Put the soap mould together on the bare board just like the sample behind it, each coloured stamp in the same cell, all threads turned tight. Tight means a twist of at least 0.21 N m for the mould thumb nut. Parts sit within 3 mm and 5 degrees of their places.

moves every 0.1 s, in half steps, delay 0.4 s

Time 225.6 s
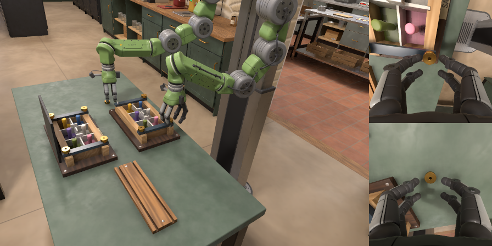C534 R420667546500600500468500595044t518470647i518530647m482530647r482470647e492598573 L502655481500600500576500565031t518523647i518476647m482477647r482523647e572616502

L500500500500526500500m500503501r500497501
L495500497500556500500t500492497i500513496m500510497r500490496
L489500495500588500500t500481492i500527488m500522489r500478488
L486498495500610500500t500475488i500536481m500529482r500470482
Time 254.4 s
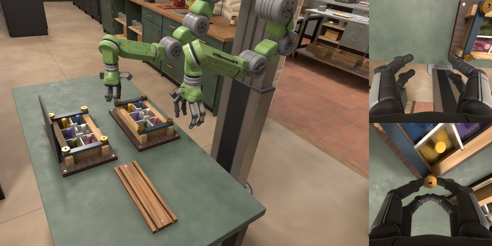C534 R431655518500600500488500401019t519483646i518517646m482505642r482494643e494603561 L515636456500600500441500581069t518543647i518457646m482458646r482542647e577593499

R513500506498576499500t500515494i500477490m500490495r500511495
R509498504498544499500
hold
hold
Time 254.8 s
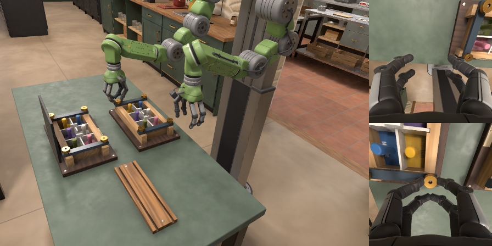C534 R433655521499600500418499443019t519483646i518518646m482505642r482494643e496606563 L515636456500600500441500581069t518543647i518457646m482458646r482542647e577593499

hold
Rt500511496i500483494m500493497r500508497
Rt500504499i500494498m500497499r500503499
Rt500499500i500501500m500501500r500499500
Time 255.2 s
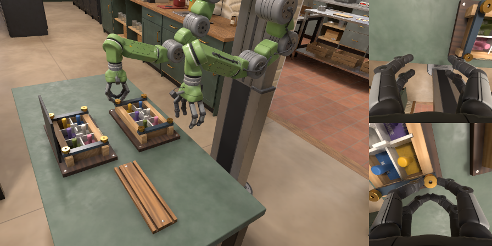C534 R434655521500600499406500467019t518483646i518518646m482505642r482494643e497607564 L515636456500600500441500581069t518543647i518457646m482458646r482542647e577593499

Rt500499500i500501500m500501500
Rt500498500i500501500m500502500r500498500
R501498498500496500500t500498500i500501500m500502500r500498500
R502496494500474500500t500494500i500505500m500508501r500492501
R501492488502446501500t500493500i500508500m500515503r500486502
R504490483502414501500t500495500i500505500m500515503r500486503
R507490483500392500500m500512502r500490502
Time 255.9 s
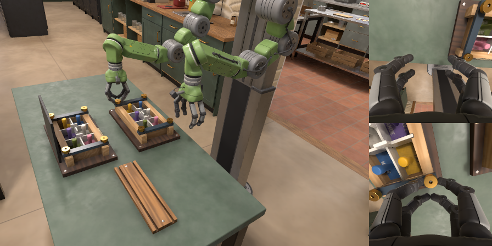C534 R434655521500600499406500466024t518481647i518521647m482507643r482491643e497607564 L515636456500600500441500581069t518543647i518457646m482458646r482542647e577593499

R511494488500380500500m500507501r500494501
R509496494500378500500
R507498497500376500500
R504498501500378500500
